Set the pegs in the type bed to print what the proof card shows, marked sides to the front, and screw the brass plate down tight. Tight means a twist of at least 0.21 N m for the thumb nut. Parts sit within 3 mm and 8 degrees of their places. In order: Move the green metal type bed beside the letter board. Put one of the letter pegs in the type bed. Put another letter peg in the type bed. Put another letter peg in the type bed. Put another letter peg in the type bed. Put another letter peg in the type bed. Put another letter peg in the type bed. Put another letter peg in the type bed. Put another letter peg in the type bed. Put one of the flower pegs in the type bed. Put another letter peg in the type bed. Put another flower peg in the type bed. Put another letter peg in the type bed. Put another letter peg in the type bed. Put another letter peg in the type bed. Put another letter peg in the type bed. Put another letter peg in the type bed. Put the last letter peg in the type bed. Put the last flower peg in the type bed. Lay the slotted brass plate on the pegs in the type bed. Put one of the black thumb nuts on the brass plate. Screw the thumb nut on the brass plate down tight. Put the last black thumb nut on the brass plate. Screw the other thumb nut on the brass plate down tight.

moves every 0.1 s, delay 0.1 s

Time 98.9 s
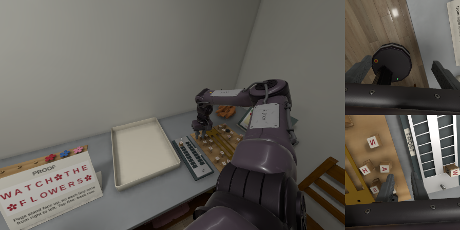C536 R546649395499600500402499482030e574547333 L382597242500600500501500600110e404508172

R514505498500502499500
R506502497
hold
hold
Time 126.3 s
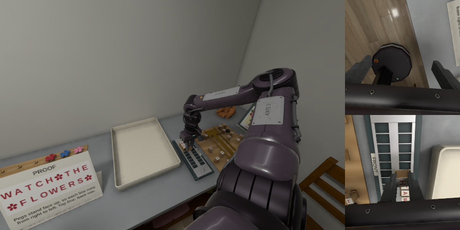C536 R525649374500600500409500458019e573539332 L382597242500600500501500600110e404508172

R499502497500503500500
R500500498
hold
hold
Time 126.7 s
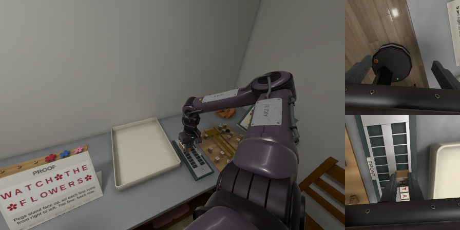C536 R524650373500600500408500461019e573540333 L382597242500600500501500600110e404508172

R501502499
R501506498
R501510498
R501513499
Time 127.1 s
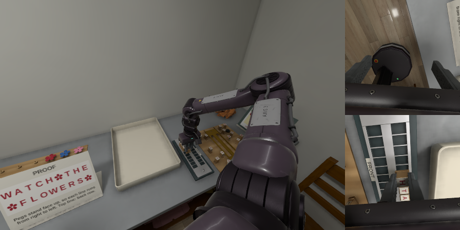C536 R524652373500600500408500461019e572541333 L382597242500600500501500600110e404508172

R501513499
R500511498
R500508498
R501506499
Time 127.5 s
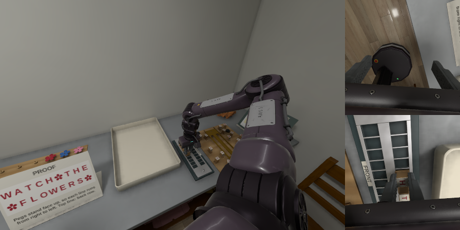C536 R524658373500600500408500461019e570543335 L382597242500600500501500600110e404508172

R501504499
R501503498
hold
hold
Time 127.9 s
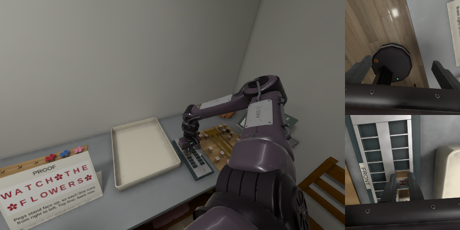C536 R524660373500600500408500461019e570544335 L382597242500600500501500600110e404508172

hold
R500499499500500500511
hold
hold
hold
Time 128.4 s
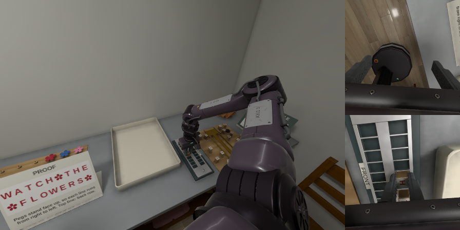C536 R524660374500600500408500461019e569544336 L382597242500600500501500600110e404508172

hold
hold
R501495498
R501490498
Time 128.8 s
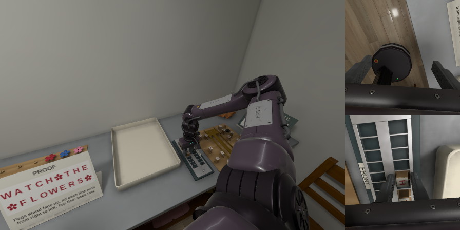C536 R524660373500600500408500461030e570544335 L382597242500600500501500600110e404508172

R503481498
R506471497e512492491
R514471495e511482488
R526480492500499500500e510473485
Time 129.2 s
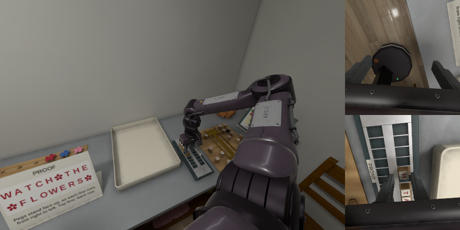C536 R527650373499600500408499461030e575539331 L382597242500600500501500600110e404508172

R539490490500498500500e509471483
R549497487500498499500e508470481
R554500485500498499500e506472480
R554501485500498500500e505476481
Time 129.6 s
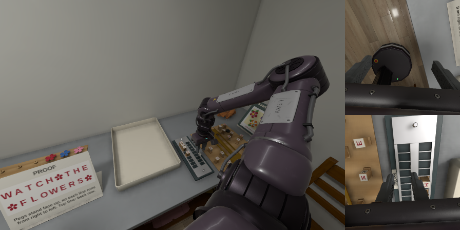C536 R543648369500600500409500458030e577529325 L382597242500600500501500600110e404508172

R549504487
R540508489500499500500
R528510493
R515508496500499500500
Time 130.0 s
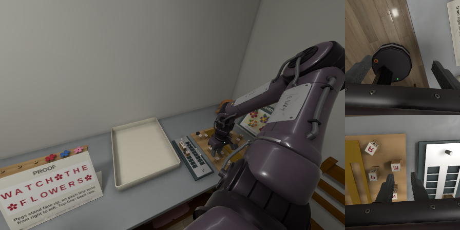C535 R563650364500600500410500456030e579522318 L382597243500600500501500600110e404508172

R506504497
hold
hold
hold
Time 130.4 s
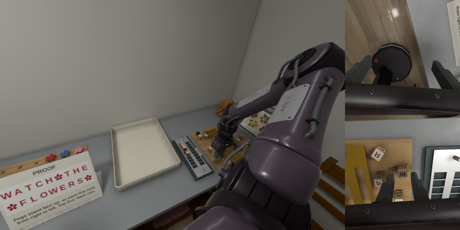C536 R565652363499600500410499456030e580522318 L382597242500600500501500600110e404508172

hold
hold
R500500499
hold
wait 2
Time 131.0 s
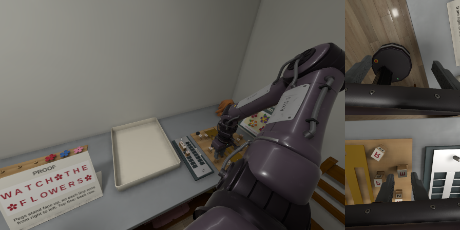C536 R565652363499600500410500456030e580522318 L382597242500600500501500600110e404508172

R500502499500499500500
R500507499500498500500
R500511499500498500500
R499513499500498500500
R499514499
